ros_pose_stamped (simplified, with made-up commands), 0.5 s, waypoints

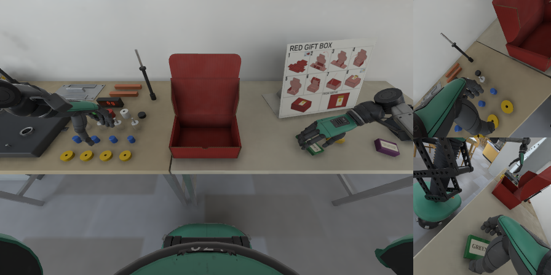R 439 -422 827, 0 1 -100, -7 100 1, 74, tips 15 2 125, 21 91 125, 4 91 125, -12 92 122, -27 94 108. L 417 338 935, -13 2 -99, -97 20 13, 69, tips 15 -4 125, 21 -89 125, 4 -89 125, -12 -90 122, -27 -91 108. Base. Head 0 45. Camera 139 0 1275, 60 0 -80, 0 -100 0
right_pose: {position: {x: 0.4388, y: -0.4218, z: 0.8269}, orientation: {x: 0.037, y: -0.999, z: -0.005, w: 0.001}}
right_gripper: {position: 0.0742}
right_thumb: {thumb_x: 0.0149, thumb_y: 0.0022, thumb_z: 0.1246}
right_index: {index_x: 0.0210, index_y: 0.0915, index_z: 0.1253}
right_middle: {middle_x: 0.0038, middle_y: 0.0914, middle_z: 0.1252}
right_ring: {ring_x: -0.0125, ring_y: 0.0917, ring_z: 0.1216}
right_little: {little_x: -0.0273, little_y: 0.0936, little_z: 0.1076}
left_pose: {position: {x: 0.4175, y: 0.3379, z: 0.9349}, orientation: {x: 0.631, y: -0.773, z: -0.051, w: 0.043}}
left_gripper: {position: 0.0694}
left_thumb: {thumb_x: 0.0148, thumb_y: -0.0045, thumb_z: 0.1246}
left_index: {index_x: 0.0210, index_y: -0.0888, index_z: 0.1252}
left_middle: {middle_x: 0.0039, middle_y: -0.0890, middle_z: 0.1250}
left_ring: {ring_x: -0.0124, ring_y: -0.0897, ring_z: 0.1215}
left_little: {little_x: -0.0272, little_y: -0.0914, little_z: 0.1084}
base: {forward: 0.0000, left: 0.0000, turn_left: 0.000}
head: {pan: 0.001, tilt: 0.785}

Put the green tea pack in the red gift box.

right_pose: {position: {x: 0.4393, y: -0.4223, z: 0.8132}, orientation: {x: 0.037, y: -0.999, z: -0.005, w: 0.001}}
right_gripper: {position: 0.0709}
right_thumb: {thumb_x: 0.0149, thumb_y: 0.0042, thumb_z: 0.1246}
right_index: {index_x: 0.0210, index_y: 0.0885, index_z: 0.1252}
right_middle: {middle_x: 0.0038, middle_y: 0.0884, middle_z: 0.1252}
right_ring: {ring_x: -0.0125, ring_y: 0.0887, ring_z: 0.1216}
right_little: {little_x: -0.0273, little_y: 0.0906, little_z: 0.1086}
left_pose: {position: {x: 0.4176, y: 0.3378, z: 0.9346}, orientation: {x: 0.631, y: -0.773, z: -0.051, w: 0.043}}
left_gripper: {position: 0.0693}
left_thumb: {thumb_x: 0.0150, thumb_y: -0.0051, thumb_z: 0.1243}
left_index: {index_x: 0.0209, index_y: -0.0883, index_z: 0.1257}
left_middle: {middle_x: 0.0038, middle_y: -0.0884, middle_z: 0.1250}
left_ring: {ring_x: -0.0123, ring_y: -0.0903, ring_z: 0.1217}
left_little: {little_x: -0.0272, little_y: -0.0914, little_z: 0.1087}
base: {forward: 0.0001, left: 0.0000, turn_left: 0.000}
